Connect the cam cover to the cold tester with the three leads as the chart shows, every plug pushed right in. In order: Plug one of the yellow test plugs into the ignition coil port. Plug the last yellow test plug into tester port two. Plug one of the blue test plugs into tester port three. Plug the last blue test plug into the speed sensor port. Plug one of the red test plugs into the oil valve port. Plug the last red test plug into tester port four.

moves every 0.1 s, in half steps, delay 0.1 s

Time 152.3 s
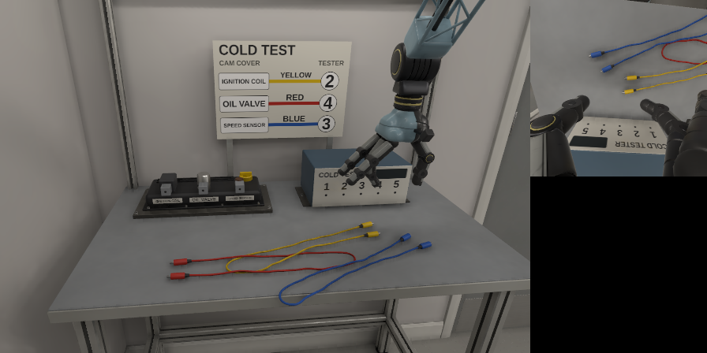C523 R581589450499600500400499491080t500440676i530625657m500543674r470625657e582446362

R480522511500524500500t500509500m500490489
R482522511500524500500t500509498m500490494
R482522511500526500500t500510493m500495498
R482522509502526500500t500511487
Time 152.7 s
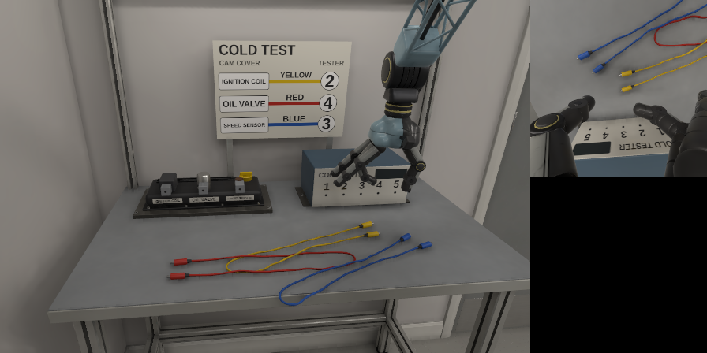C523 R577593452499600500400499509058t500450675i530625657m500531661r470625657e578449365

R482524509502524500500t500512484m500496500
R484528509502524500500t500511488m500497500
R484528509500524502500t500510493
R485530508500524502500t500507497
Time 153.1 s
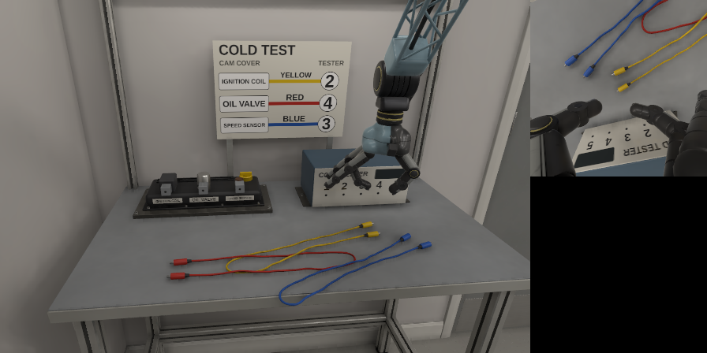C523 R573599455499600501404499527039t500465659i530625657m500527660r470625657e574453368

R487532506500524500500t500503501m500499499
R489534506502522500500t500498503i500497503m500491496r500497503
R489538506502522500500t500502501i500499500m500499500r500499500
R491540505502522500500m500501501
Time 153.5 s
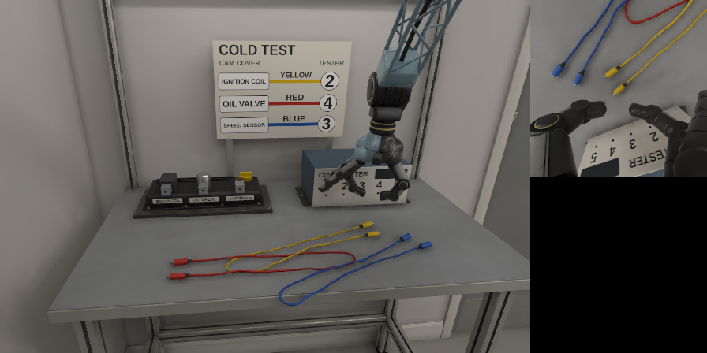C523 R570605456499600501409499542031t500468659i530624657m500523658r470624657e570457371

R493538503500518500500
R498534502500512500500i500505496r500505496e484522513
R500524500500506500500i500505496r500505496
R498516500
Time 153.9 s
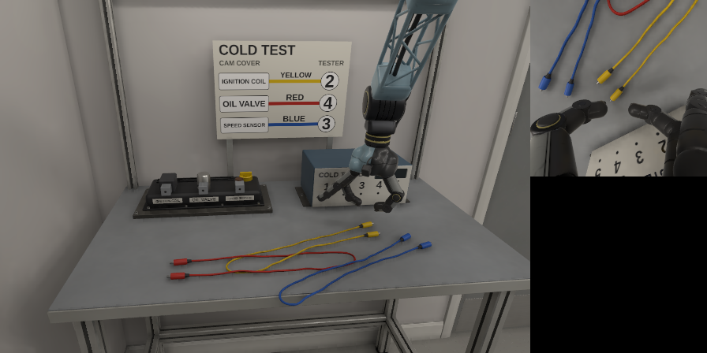C523 R570613457499600501415499553031t500471658i530621660m500526660r470621660e567462374

hold
hold
hold
hold
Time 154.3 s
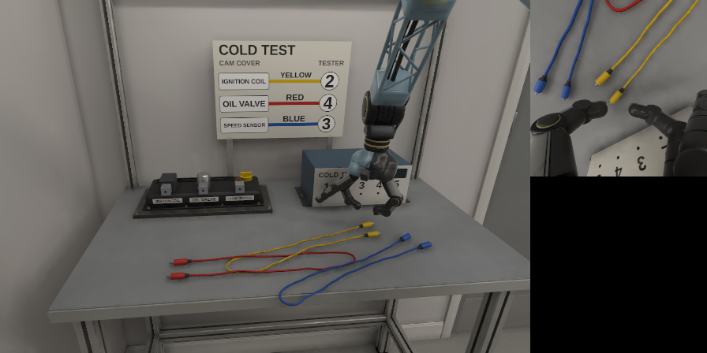C523 R569614457499600501415499553031t500471658i530625657m500526660r470625657e567462374

R502506498
R502514498
R502526498502498500500
R500532500502496500500
R500538498
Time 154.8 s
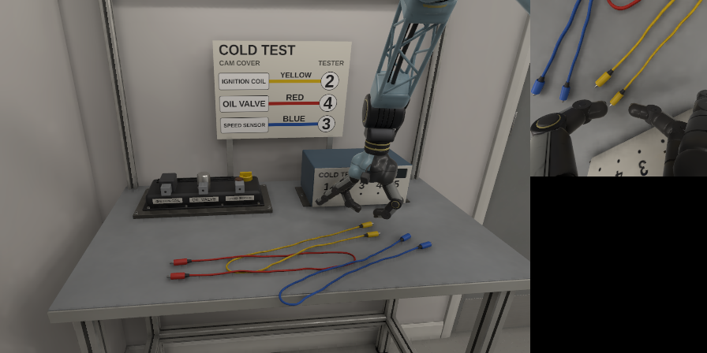C523 R570618456499600502415498552031t500471658i530625657m500526660r470625657e567464376

R502536500500498500500
R502528500
R500516500
R498508498
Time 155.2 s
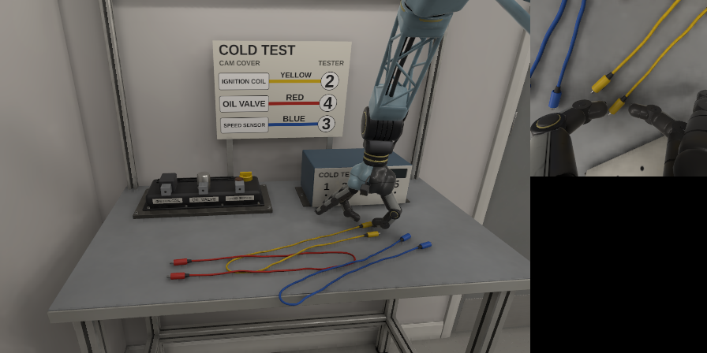C523 R570624456499600502414498551031t500471658i530625657m500526660r470625657e567468379

hold
R500500500
hold
R500500500
R500504500
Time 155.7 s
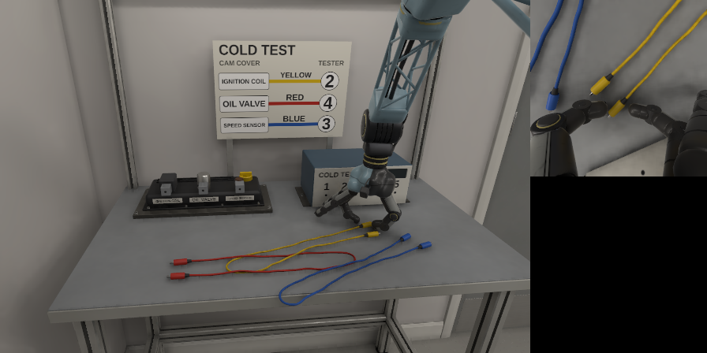C523 R570625456499600502414498551031t500471658i530625657m500526660r470625657e567468379

R500510500
R500512500
R500510500
R500510500t500501500
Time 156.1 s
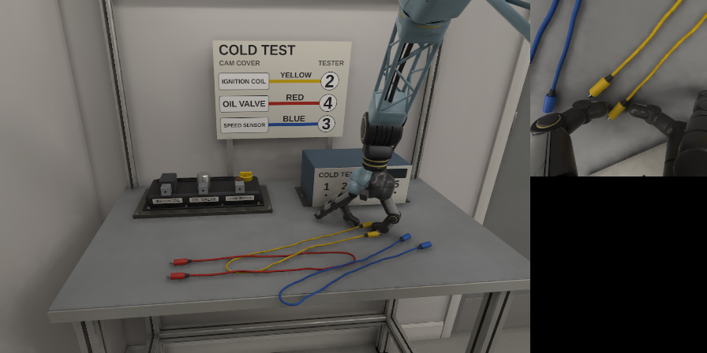C523 R570627456499600502414498551031t500471658i530625657m500526660r470625657e567469380

R500498500
hold
hold
hold
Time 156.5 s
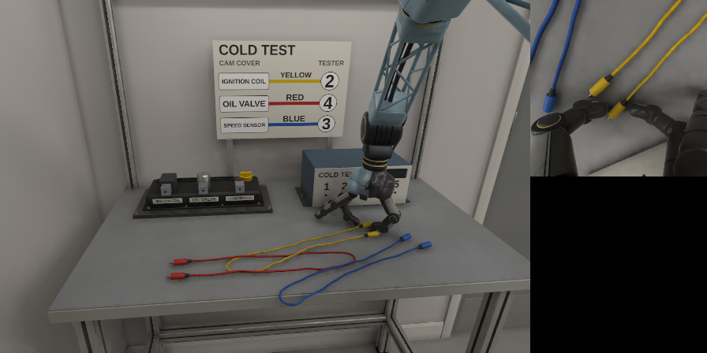C523 R570627456499600502414498551031t500472658i530625657m500526660r470625657e567469380

R500500500
hold
Rt500503500m500496500
R498502500t500505500m500495500
R496502499m500495500
Rt500504500m500495500
Rt500503500m500495500
